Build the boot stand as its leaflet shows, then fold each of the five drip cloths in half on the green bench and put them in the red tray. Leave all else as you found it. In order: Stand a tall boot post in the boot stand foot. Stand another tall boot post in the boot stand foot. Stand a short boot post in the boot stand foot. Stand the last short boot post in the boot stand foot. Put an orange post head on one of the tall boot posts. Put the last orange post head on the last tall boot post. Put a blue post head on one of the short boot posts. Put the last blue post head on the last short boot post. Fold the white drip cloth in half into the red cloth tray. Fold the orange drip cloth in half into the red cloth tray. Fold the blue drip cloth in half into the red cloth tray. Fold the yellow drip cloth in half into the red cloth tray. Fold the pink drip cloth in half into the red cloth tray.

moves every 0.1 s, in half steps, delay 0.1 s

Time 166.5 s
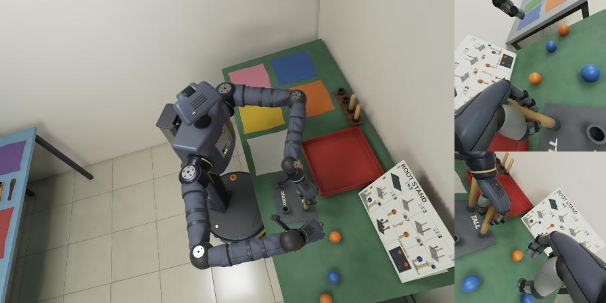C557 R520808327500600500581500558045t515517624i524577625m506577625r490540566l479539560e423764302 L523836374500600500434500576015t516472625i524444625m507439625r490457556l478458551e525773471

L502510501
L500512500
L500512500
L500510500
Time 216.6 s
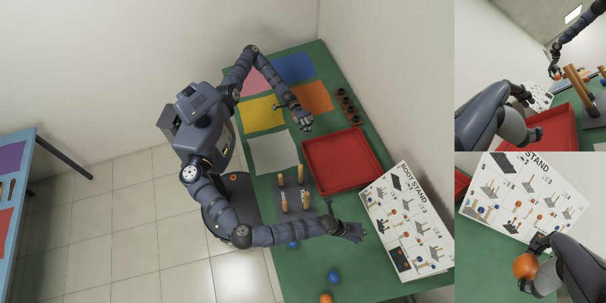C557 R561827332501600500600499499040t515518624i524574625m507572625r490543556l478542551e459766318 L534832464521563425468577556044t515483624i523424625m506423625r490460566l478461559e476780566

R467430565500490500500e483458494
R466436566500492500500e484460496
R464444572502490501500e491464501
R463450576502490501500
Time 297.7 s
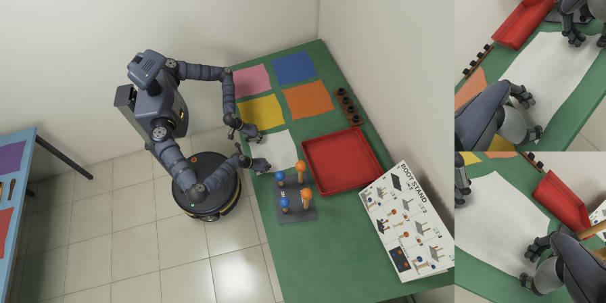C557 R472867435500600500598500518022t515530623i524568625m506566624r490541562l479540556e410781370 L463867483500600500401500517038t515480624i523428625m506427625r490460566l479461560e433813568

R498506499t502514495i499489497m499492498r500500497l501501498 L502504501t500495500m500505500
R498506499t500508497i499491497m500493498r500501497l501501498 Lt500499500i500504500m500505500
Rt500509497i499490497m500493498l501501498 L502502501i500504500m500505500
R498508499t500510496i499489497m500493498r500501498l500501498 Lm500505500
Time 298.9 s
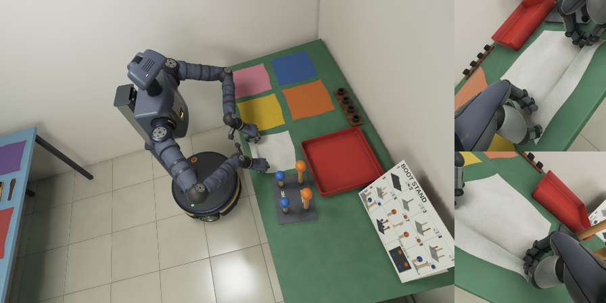C557 R472867435501600500598499518000t518547619i523559625m506555623r490543556l478542551e410781370 L463867483500600500401500517023t515479625i523442625m507442626r490460566l479461560e433813568

R498506499i498486495 L500506500i500506500
R498508499t500515493 Li500508499
Lt500495500i500506499
Ri499485495m501492496 L496506499t501483497i498508497m499506498r500500498l500500498
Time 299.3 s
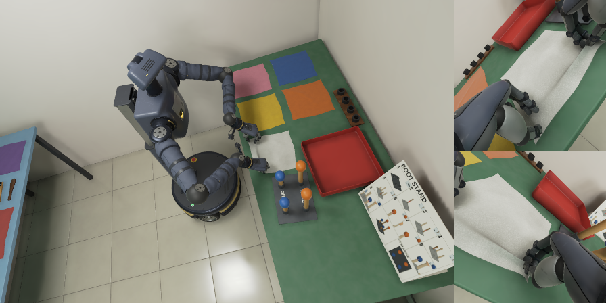C557 R472867435500600500598500518000t518547620i522559625m505553623r490543556l478541551e410781370 L464867483501600500401501517021t515479625i524446627m507441625r490460566l479461560e433813568

L498504499t502472492i496512494m499512495r500500497
R498508499 Lt504466488i497511494m499515493l501500497
Rt499516492i497485494m499491495 Lt503476491i498508496m499512495r500500497
Rt499517492 L500502500t504479492i497509496r500500497l501499497
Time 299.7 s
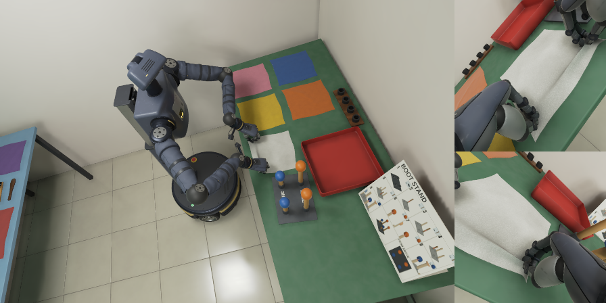C557 R472867435501600500598499518000t519546620i525558625m507553623r490543556l478541551e410781370 L463867483500600500401500517000t514463621i522457623m506452621r490460564l479461558e433813568

R495506502 L500502500t504479492m499506499r500500497
L500504500t504478491i496510495m500507498r500500497l500500498
Lt504478491r500500497l500500498
Li495510495m501508496l500500498
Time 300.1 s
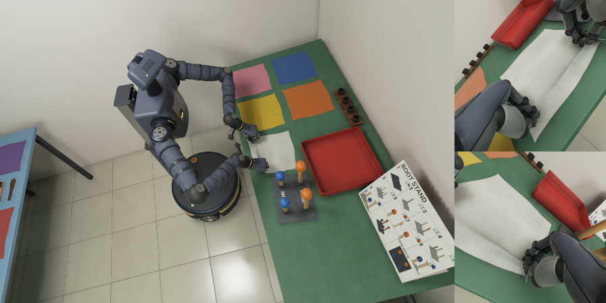C557 R472867435500600500598500518000t519547620i524558625m506551622r490543556l478541551e410781370 L463868483500600500401500517000t514461622i524457623m504455621r491460560l479460555e433813568

R498508499 L503506499i495509495r500499498l500499498
Lt504479490l500499498
L502504501i496510495r499499498
Lt505479491r499499499l500499499
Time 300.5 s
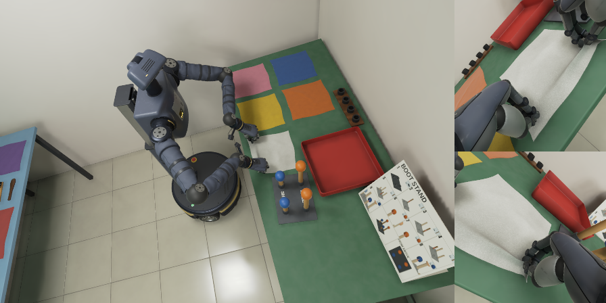C557 R472867435500600500598500518000t519547620i524558625m506551622r490543556l478541551e410781370 L463868483500600500401500517000t513459622i522457623m504455622r491460558l479460553e433813568

Ll500499499
R498508499 Lr500498499
Lm500509495
L504506501
hold
L502506501t504479490
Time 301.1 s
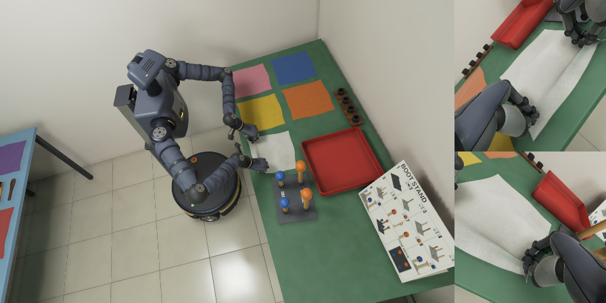C557 R472867435500600500598500518000t519547620i524558625m506551622r490543556l478541551e410781370 L463868483500600500401500517000t514458622i522456623m506455623r490457556l478458551e433813568

Lt504478490m498510495
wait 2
L503500499501492498500t504480491i497510495m498508495e507490492
L504494500500484496500t502492497i500499500m500497499r500501502l501501502e514480486
L504490500500482496500t501512502i503482502m501480503r500501504l500501503
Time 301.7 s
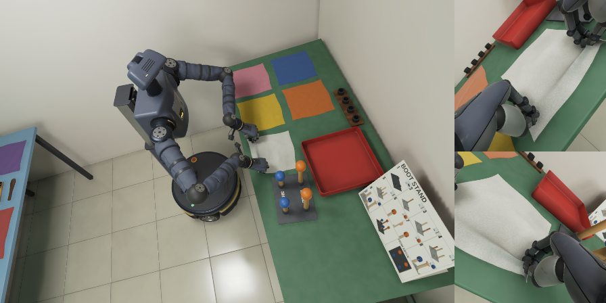C557 R472867435500600500598500518000t519547620i524558625m506551622r490543556l478541551e410781370 L463867483501600500401501513000t514459622i522455624m507455623r490457556l478458551e434813568

L501490498500482496500t500523502i503475502m500473502r500502506l500501505e511486483
L499494497501484498500t500525503i501477501m501476503l500501504e513484483
L500498500500488500500t500515501i499484500m499485500
Li499492499r500500502l500500502e505492493
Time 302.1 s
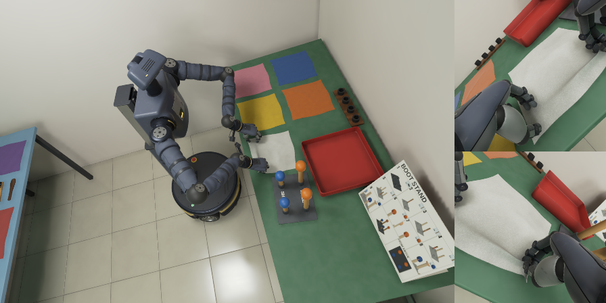C557 R472867435500600500598500518000t519547620i524558625m506551622r490543556l478541551e410781370 L464866483503600500400503502030t515477624i525433626m507431625r490459562l478460555e436809564

Lr500500502l500500502
Lr500500502
Lr500500502
Lr500500502l501500501
hold
L502504501l500501501
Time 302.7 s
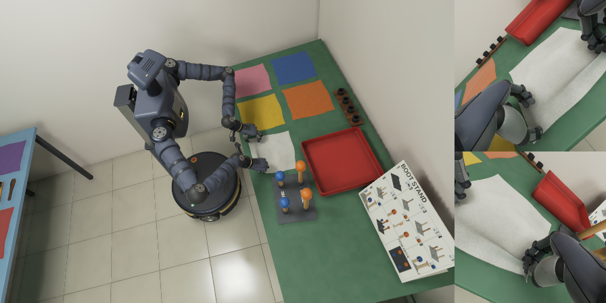C557 R472867435500600500598500518000t519547620i524558625m506551622r490543556l478541551e410781370 L464866483503600500400503499042t515482624i524425625m506424625r490460565l479460558e437808563

L502506501l500501501
L502508501
L500510500
L501510498
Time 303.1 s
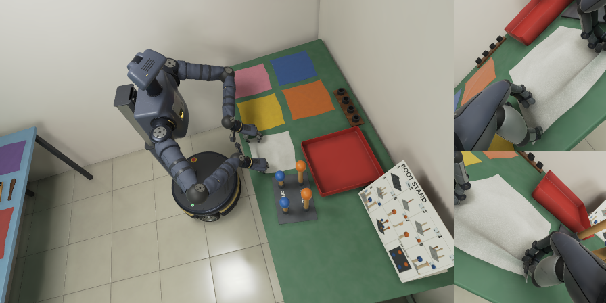C557 R472867435500600500598500518000t519547620i524558625m506551622r490543556l478541551e410781370 L464867483503600500400503499042t515482624i524425625m506424625r490460566l478461560e437809564

L500510500
hold
hold
L502510501500500504500
L504510501500500511500
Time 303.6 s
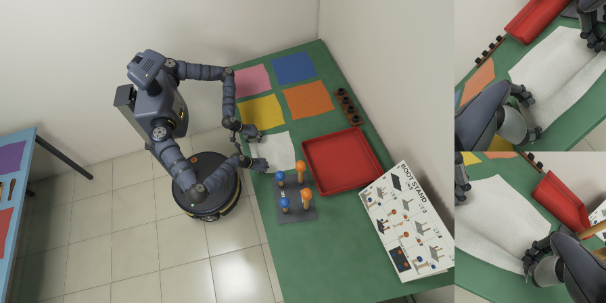C557 R472867435500600500598500518000t519547620i524558625m506551622r490543556l478541551e410781370 L464867483503600500400503500042t514481624i524425625m506424625r490460566l478461560e437809563

L502510501501500509500
Lt502501500
Lt501500500
Li500499501
